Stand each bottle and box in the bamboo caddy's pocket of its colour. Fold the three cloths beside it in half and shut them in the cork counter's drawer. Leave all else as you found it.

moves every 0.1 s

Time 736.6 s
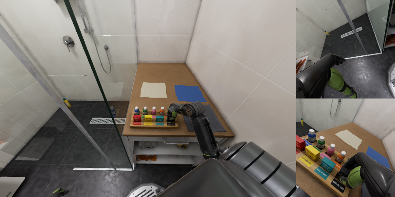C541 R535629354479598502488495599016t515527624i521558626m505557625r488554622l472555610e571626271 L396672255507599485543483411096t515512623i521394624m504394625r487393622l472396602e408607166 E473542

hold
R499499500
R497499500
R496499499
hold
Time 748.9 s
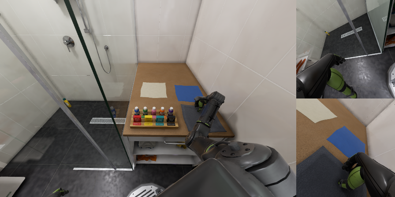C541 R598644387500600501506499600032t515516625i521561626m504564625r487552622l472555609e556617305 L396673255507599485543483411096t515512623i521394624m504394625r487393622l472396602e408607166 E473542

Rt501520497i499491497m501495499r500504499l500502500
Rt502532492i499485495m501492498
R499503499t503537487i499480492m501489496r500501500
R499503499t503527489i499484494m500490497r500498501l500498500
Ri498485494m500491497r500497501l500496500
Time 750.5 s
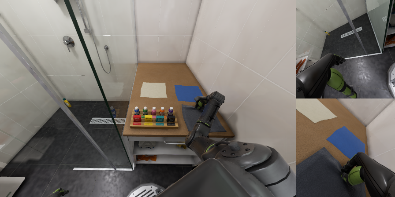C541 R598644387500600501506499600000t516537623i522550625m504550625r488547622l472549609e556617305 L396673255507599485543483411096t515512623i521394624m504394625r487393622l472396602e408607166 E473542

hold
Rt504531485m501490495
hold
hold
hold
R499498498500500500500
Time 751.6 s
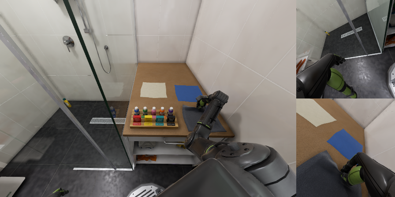C541 R597638383500600504505496600000t516537623i522550626m506550625r488547622l472549609e555619303 L396672255507599484543483411096t515512623i521394624m504394625r487393622l472396602e408607166 E473542

R500484487503500500500
R500485486503500500500
R499486485503500500500
R499487484503500500500
R500488483503500500500
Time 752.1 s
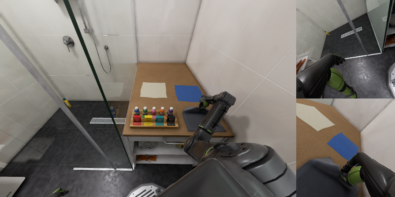C541 R597630375501599510505490599000t516537623i522550626m506550625r488547622l472549609e554621299 L396672255507599484543483411096t515512623i521394624m504394625r487393622l472396602e408607166 E473542

R499490482503500500500
R499491482503500500500
R500492483503500500500
R500494486
R500497489501500500500
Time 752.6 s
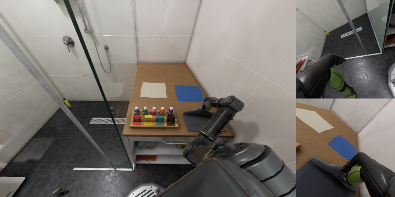C541 R596626367501599516505484599000t516537623i522550626m506550625r488547622l472549609e552624294 L396672255507599485543483411096t515512623i521394624m504394625r487393622l472396602e408607166 E473542

R500498495
Re497499502
hold
hold
hold
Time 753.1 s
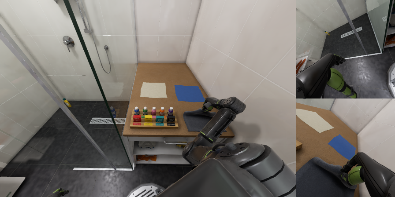C541 R596626365501599516505484599000t516537623i522550626m506550625r488547622l472549609e551624294 L396673255507599485543483411096t515512623i521394624m504394625r487393622l472396602e408607166 E473542

hold
R499500495503499501500
R499502490507499501500
R500503484509500500500
R500504481511500499500
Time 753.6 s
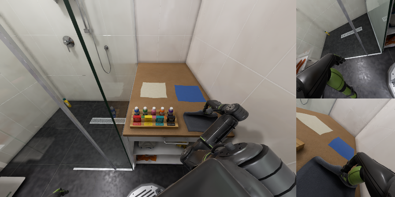C541 R596627361501596527505473596000t516537623i522550626m506550625r488547622l472549609e548627289 L396673255507599485543483411096t515512623i521394624m504394625r487393622l472396602e408607166 E473542

R500506480512500500500
R499509480512500500500
R499512481512500500500
R500514483512500499500e485507469
R500516484512500499500e490506463
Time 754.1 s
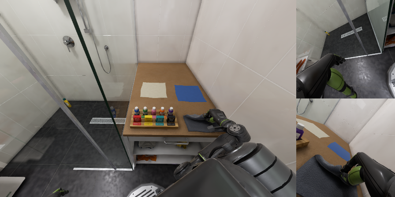C541 R596632352502589546504454589000t516537623i522550626m506550626r488547622l472549609e539631274 L396673255507599485543483411096t515512623i521394624m504394625r487393622l472396602e408607166 E473542

R500516484512500500500e493504460
R500513487509500500500e496502468
R500509491506500500500e498501479
R500505496e499500489
R500501500501500500500
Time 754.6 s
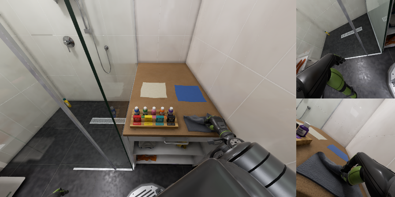C541 R596637346503581559504441581000t516537623i522550626m506550626r488547622l472549609e536632260 L396672255507599485543483411096t515512623i521394624m504394625r487393622l472396602e408607166 E473542

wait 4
R500500501
hold
hold
R500500501
hold
R500500501
R500499503
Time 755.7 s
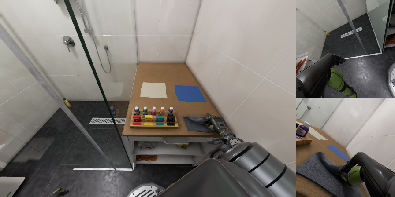C541 R596638347503581559504441581000t516537623i522550626m506550626r488547622l472549609e536632260 L396673255507599485543483411096t515512623i521394624m504394625r487393622l472396602e408607166 E473542

R500497507e506501500
R501496512e511501499
R501495516e514501499
R500496519499500500500e516500501
R500499520497500500500e518500502
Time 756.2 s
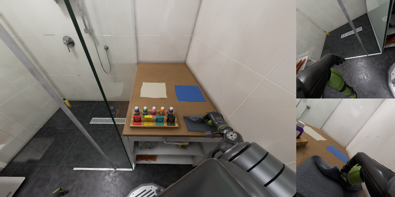C541 R596636354502581558504442581000t516537623i522550626m506550626r488547622l472549609e542632260 L396672255507599485543483411096t515512623i521394624m504394625r487393622l472396602e408607166 E473542

R501501517496500500500e517500503
R500502513497500500500e513500502
R500502508e508499500
hold
R500499501500500500500
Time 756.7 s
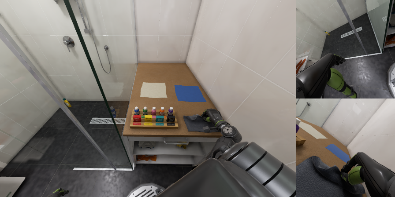C541 R596637359502584555504445584000t516537623i522550626m506550626r488547622l472549609e549632261 L396673255507599485543483411096t515512623i521394624m504394625r487393622l472396602e408607166 E473542

hold
hold
R499501496
R499502491
R499503486e502500482
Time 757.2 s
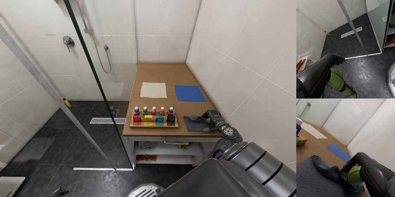C541 R596637357502584555504445583000t516537623i522550626m506550626r488547622l472549609e548632259 L396673255507599485543483411096t515512623i521394624m504394625r487393622l472396602e408607166 E473542

R500504483499501500500e507498473
R500505482e510496470
R500505483e509495471
R499504487e507496477
R499502491e506496483
